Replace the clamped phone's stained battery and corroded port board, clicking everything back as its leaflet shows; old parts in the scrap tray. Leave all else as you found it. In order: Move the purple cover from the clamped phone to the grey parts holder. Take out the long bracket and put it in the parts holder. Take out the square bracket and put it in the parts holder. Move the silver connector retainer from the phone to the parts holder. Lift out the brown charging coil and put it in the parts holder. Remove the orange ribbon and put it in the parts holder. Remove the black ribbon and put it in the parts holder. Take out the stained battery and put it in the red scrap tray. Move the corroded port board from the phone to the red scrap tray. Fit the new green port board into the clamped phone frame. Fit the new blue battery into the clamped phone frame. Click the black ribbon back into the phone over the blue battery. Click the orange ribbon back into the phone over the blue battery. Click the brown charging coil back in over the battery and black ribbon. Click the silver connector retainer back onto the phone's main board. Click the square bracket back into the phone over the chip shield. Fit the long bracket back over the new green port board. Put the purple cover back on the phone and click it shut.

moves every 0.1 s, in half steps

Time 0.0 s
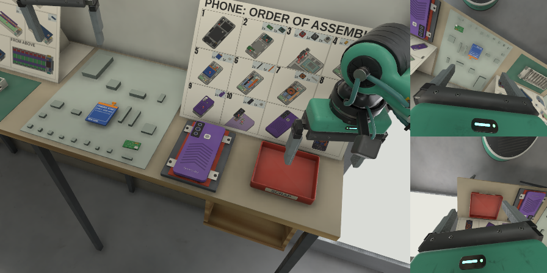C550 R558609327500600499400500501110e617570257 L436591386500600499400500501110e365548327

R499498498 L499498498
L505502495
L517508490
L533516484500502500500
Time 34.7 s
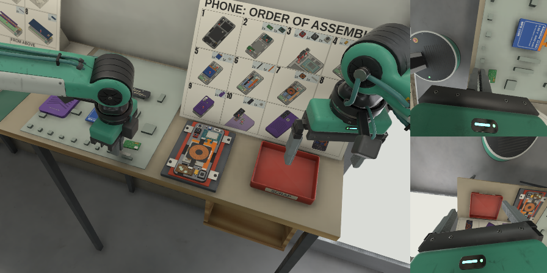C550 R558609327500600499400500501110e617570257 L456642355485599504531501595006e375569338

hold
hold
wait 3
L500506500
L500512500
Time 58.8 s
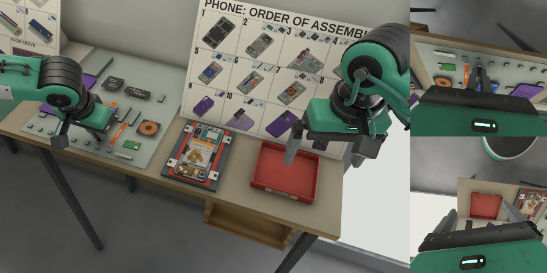C550 R558609327500600499400500501110e617570257 L444646368507597523405500531010e354569331

L499506498
L499504498500500500510
L499502498500500500507
hold
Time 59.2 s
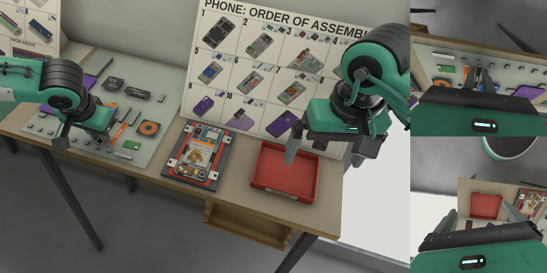C550 R558609327500600499400500501110e616570257 L444647368507597522405500531017e354570331

hold
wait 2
R484502504 L499492498
R468508512500502500460 L499484498
R451512522500506500460 L496484499500506500500
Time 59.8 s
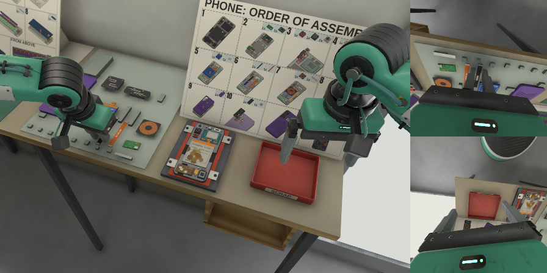C550 R555610329500600499400500502097e615568260 L444646368507597522405500531017e354569331

R439516530500508500468 L496488499499512502500
R425524536502510501500 L498490499499518502500
R415530542502514501500 L499492498497524503500e500498500
R410532545500514500500 L499492498497530505500e502496501
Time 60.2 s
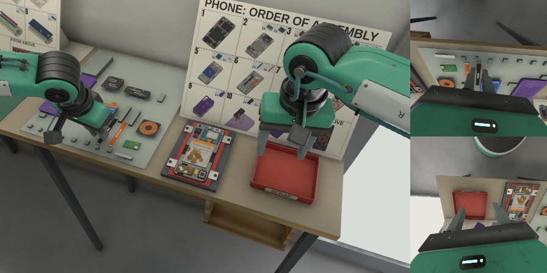C550 R540616337500600499401500510065e608558274 L444644368508598520410498543017e353568330

R410532545500514500500 L499492498497534505500e502498501
R410536545502514501500 L499492498497536505500
R412538543502514501500 L501490498497534505500
R415542542502514501500 L501492498499534504500
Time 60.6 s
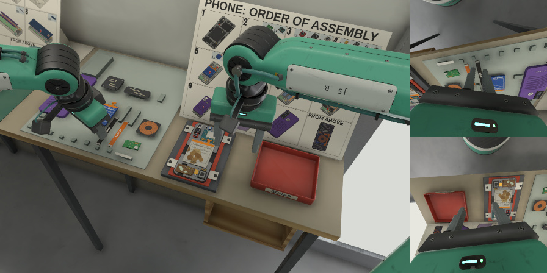C550 R521624347501600499402501521065e594550294 L444642368509598515424497565017e353568330

R417546541501512502500e430494579 L501494498499534504500
R429546533501512502500 L499492498497534505500
R446542525502510501500 L499492498497534505500
R467534516502506501500 L501492496497536505500e507500504
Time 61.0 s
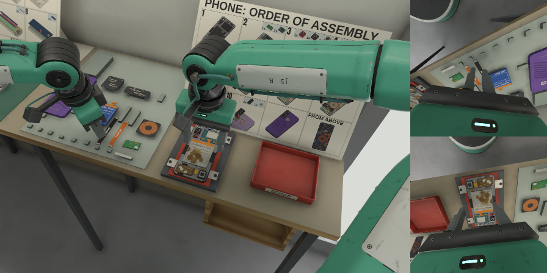C550 R506634355501600499404501529065e581550309 L444641368509599511444496583017e353569331

R483526508 L501492496497536505500e511498505
R493516502 L501492498498534506500
R498506499 L501492498498534506500
L501492498497534505500
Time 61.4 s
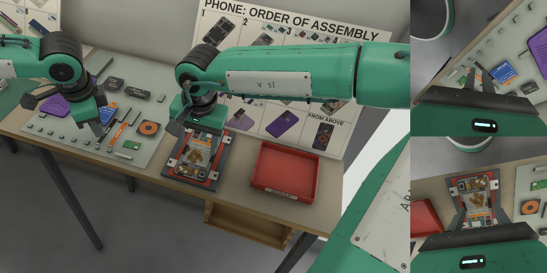C550 R504639356500600499405500530065e578551311 L444640368507600507468496595017e355569331

R501500498 L501492498497534505500
L503492497497534505500
L501492496497534505500
R499498498 L501492498498534506500e515500506
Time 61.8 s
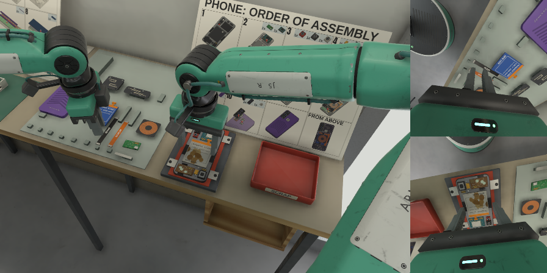C550 R504639356500600499405500530065e579551311 L445638367504600502494498600017e357570332

L501492498498534506500e514494504
L501492498497530505500
L501494498497524503500
L501496498499518504500
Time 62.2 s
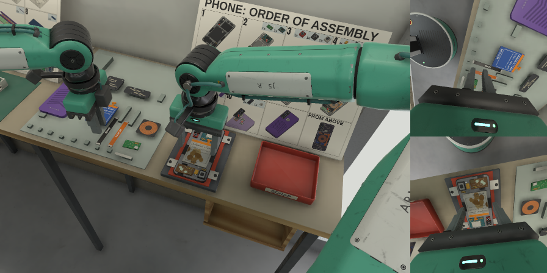C550 R504639356500600499405500530065e579552311 L445637367501600500517500599017e359569333

L499498498499512502500
L499498498500506500500
L499498498500502500500
hold
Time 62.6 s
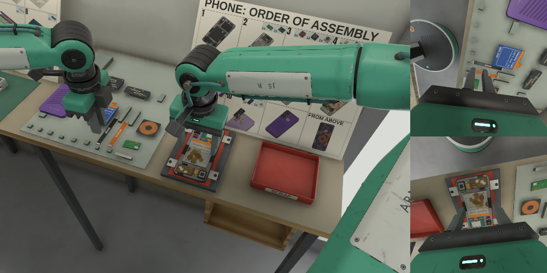C550 R504639356500600499405500530065e579552311 L445637367500600499523501597017e360569333

hold
hold
hold
R499496496
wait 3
R501506496500502500500
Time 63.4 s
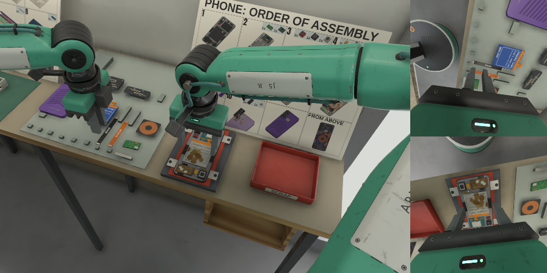C550 R504638356500600499405500530065e579551311 L445637367500600499523501597017e360569333

R502512494
R503514495
R503512497502502501500
R503510497
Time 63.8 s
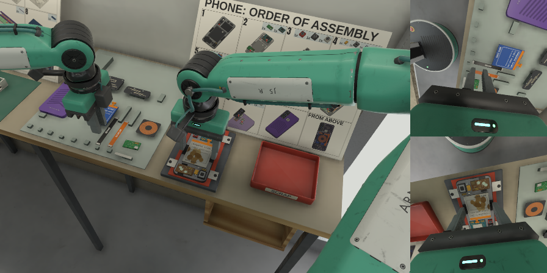C550 R504642355500600500405500531065e579553311 L445637367500600499523501597017e360569333

R501508498
R499506498
hold
R499500498
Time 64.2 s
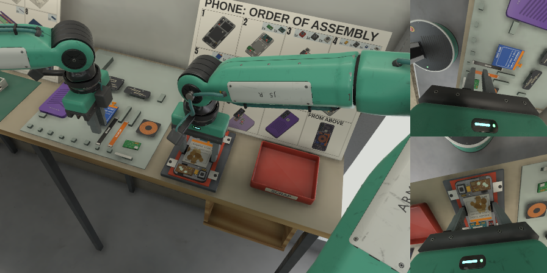C550 R504643355500600500405500532065e579554312 L445637367500600499523501597017e360569333

R501500498500500500460
R501498498500500500460
R499498498500500500460
R499498498500500500490
R499498498500500500490
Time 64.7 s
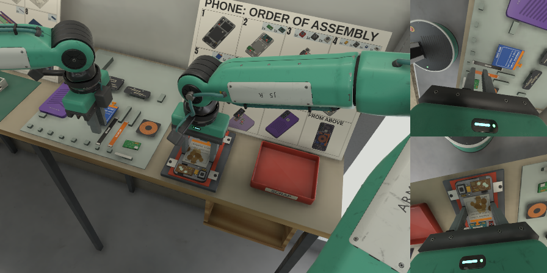C550 R504643355500600500405500532057e579554312 L445637367500600499523501597017e360569333

R499498498500500500490
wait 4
R499492498e493494502
R499488498
R499480498
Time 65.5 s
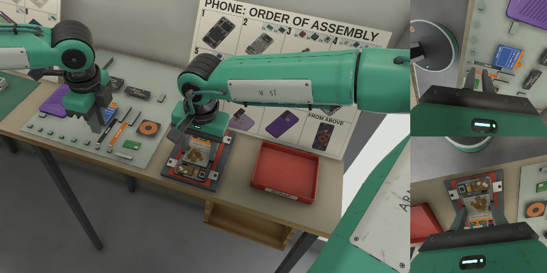C550 R504642355500600500405500532057e579552311 L445637367500600499523501597017e360569333

R502478499
R513472497
R527470492
R547472487
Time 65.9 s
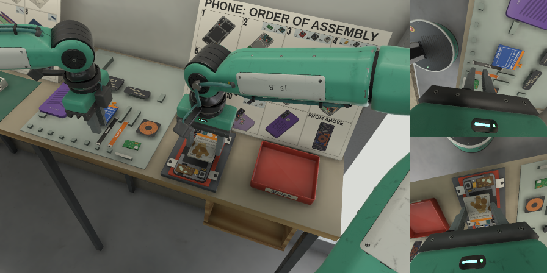C550 R508636354500600500405500531057e582551308 L445637367500600499523501597017e360569333

R569476483e550502451
R584484478e564524444
R595488477e574548439
R599496478e569548433
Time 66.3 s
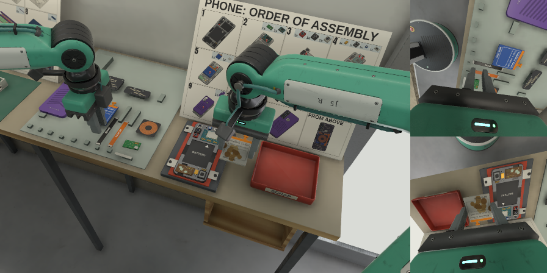C550 R528633350499600500405499532057e597556295 L445637367500600499523501597017e360569333

R597502478e559542431
R595504477e554556434
R593508477
R584514480
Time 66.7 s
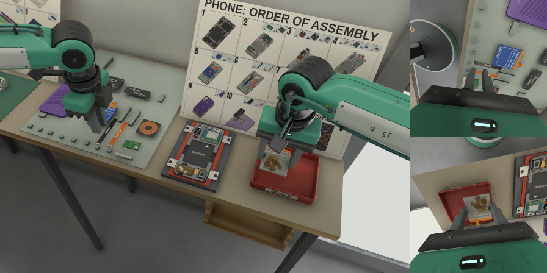C550 R548635345499600500405499531057e610568278 L445637367500600499523501597017e360569333

R566516484501498498500
R544516489
R524516494
R509510496
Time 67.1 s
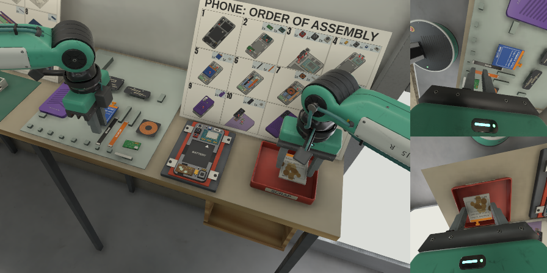C550 R557639343500600500405500531057e614574270 L445637367500600499523501597017e360569333

R501504498
hold
hold
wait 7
R496504499
